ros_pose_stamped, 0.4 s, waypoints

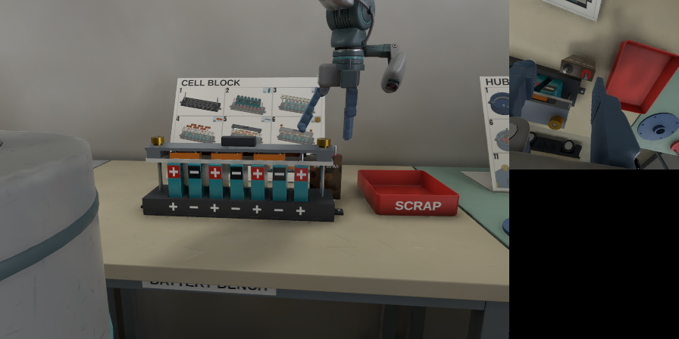R 489 -567 948, 0 1 -100, -22 -98 -1, 83. Base. Camera -311 -275 1079, 96 -11 -25, -12 -99 -1
pose: {position: {x: 0.4892, y: -0.5666, z: 0.9477}, orientation: {x: -0.994, y: 0.110, z: 0.002, w: 0.004}}
gripper: {position: 0.0826}
base: {forward: 0.0000, left: 0.0000, turn_left: 0.000}

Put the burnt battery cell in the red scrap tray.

pose: {position: {x: 0.4901, y: -0.5656, z: 0.8829}, orientation: {x: -0.993, y: 0.120, z: 0.000, w: 0.001}}
base: {forward: 0.0001, left: -0.0001, turn_left: 0.000}
